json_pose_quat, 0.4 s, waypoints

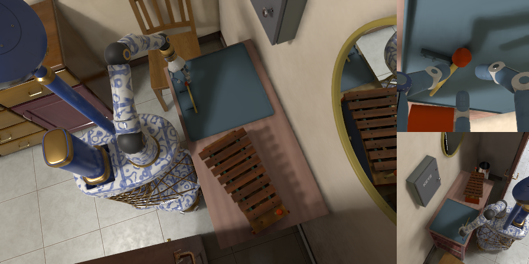R 352 328 58, 20 -44 -88, 98 1 22, 35, tips 0 -25 146, 22 13 146, -22 12 146. Base. Camera 340 -438 1400, -1 33 -94, 95 -30 -11
{"arm": {"position": [0.352, 0.328, 0.058], "rotation": [0.235, 0.700, 0.669, -0.081], "gripper": 0.035, "thumb": [0.000, -0.025, 0.146], "index": [0.022, 0.013, 0.146], "middle": [-0.022, 0.012, 0.146]}, "base": [0.000, 0.000, 0.000]}

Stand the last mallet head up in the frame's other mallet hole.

{"arm": {"position": [0.352, 0.327, 0.034], "rotation": [0.234, 0.696, 0.673, -0.085], "gripper": 0.034, "thumb": [0.000, -0.024, 0.146], "index": [0.021, 0.012, 0.146]}}
